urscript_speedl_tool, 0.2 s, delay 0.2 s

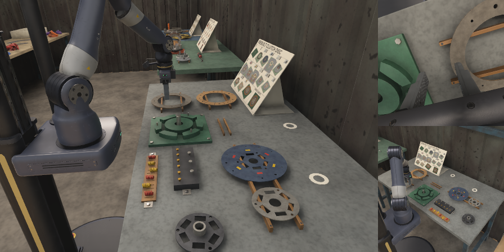R -113 407 1109, 0 100 -1, -8 1 100, 46. Base. Camera 498, -1 46 89, 100 3 0

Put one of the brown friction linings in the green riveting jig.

speedl(in_tool([-0.003, 0.010, 0.006, 0.00, 0.00, 0.00]), a=5)
rq_move(148)
set_base([0.000, 0.000, 0.00])
